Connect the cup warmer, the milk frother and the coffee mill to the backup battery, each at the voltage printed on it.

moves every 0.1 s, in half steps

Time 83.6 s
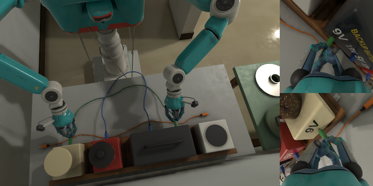C570 R423694275510576436489565575000t500516597i505500621m500485574r495500622e370606336 L534693291510576435510435425000t500484597i507500624m500516574r493500624e574622374

R502492471i502500503 L505492474i496500496r506500495e490494491
R500494469 L504496476i493500495r509500494
R500494469i504500503r500500501 L503498480i490500495r511500494
R500492469i506500504r502500500 Li487500494r512500494
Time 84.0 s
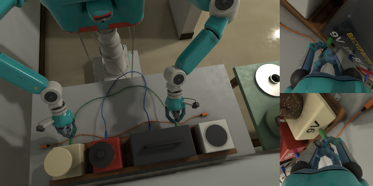C570 R423693275511576436489564576000t500516598i503500622m500484574r494500623e371606336 L535692289510575435510434425000t500484597i509500622m500516574r493500622e573621374

L502498484
R498494470 L502496484
hold
R496498476 L501498490
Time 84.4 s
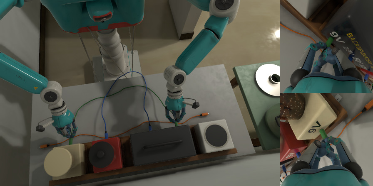C570 R423692274510576436489565575000t500516597i504500622m500485574r494500623e371605336 L535692289510576435510435425000t500484597i508500623m500516574r493500622e573621374

R497502487 L502500494
R500502494i501500499r500500499 L500502500
R499502496i502500499 L499500502
Ri503500499r500500498 L499500502
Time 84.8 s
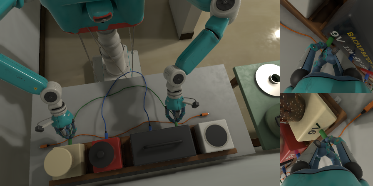C570 R423692273510576435489566575000t500516598i505500622m500485574r495500622e370605336 L535692290510575435510434426000t500484597i508500623m500516574r493500623e574621374

Ri502500499
Rr499500500
Ri501500501r499500501
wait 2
Li508500500r492500500
hold
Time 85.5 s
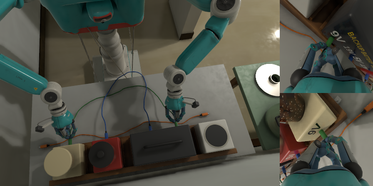C570 R423693273510575435489566575000t500516598i506500621m500485574r495500621e370605336 L535692290510575435510434426000t500484597i508500623m500516574r492500622e574621374

Li508500500r492500500
Li508500499r492500499
Li509500500r491500500
Li506500501r493500501
